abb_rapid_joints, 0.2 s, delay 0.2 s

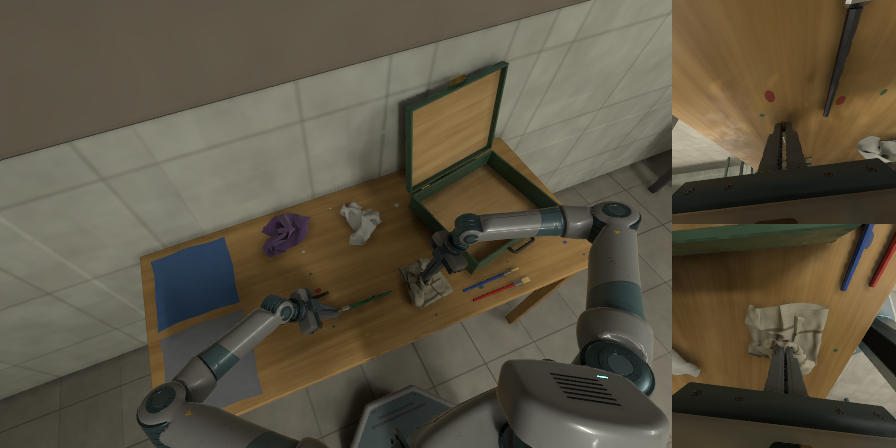R joints 76 53 -97 117 82 -60 -27, 509 -193 59, 0 33 -94, -100 1 0, 3. L joints 68 53 -97 110 95 -41 -45, 516 138 29, 0 -62 -79, 100 -1 1, 7. Torso joints 743. Base. Camera 139 231 1168, 52 -16 -84, -36 -93 -4
T_ROB_R: MoveAbsJ [75.8,53.3,-96.9,117.1,82.2,-60.2,-26.7], vmax, fine, tool0;
T_ROB_R: g_MoveTo 2.5;
T_ROB_L: MoveAbsJ [68.0,52.8,-96.8,109.8,95.2,-40.7,-45.3], vmax, fine, tool0;
T_ROB_L: g_MoveTo 6.9;
Set_torso [742.8];
Set_base [0.0,0.0,0.0];

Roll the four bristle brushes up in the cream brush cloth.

T_ROB_R: MoveAbsJ [80.6,45.1,-95.9,119.3,82.2,-67.4,-15.6], vmax, fine, tool0;
T_ROB_R: g_MoveTo 3.2;
T_ROB_L: MoveAbsJ [66.2,61.9,-93.4,104.2,108.8,-46.2,-65.4], vmax, fine, tool0;
T_ROB_L: g_MoveTo 0.0;
